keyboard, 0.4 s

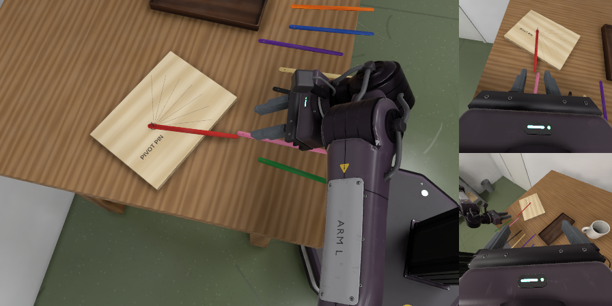R 85 309 642, -59 59 -56, -60 16 79, 110. L 25 596 264, -73 67 11, 15 0 99, 36. Camera 693, -5 94 33, 100 5 0

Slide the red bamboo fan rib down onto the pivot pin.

L> d9 r15 s1
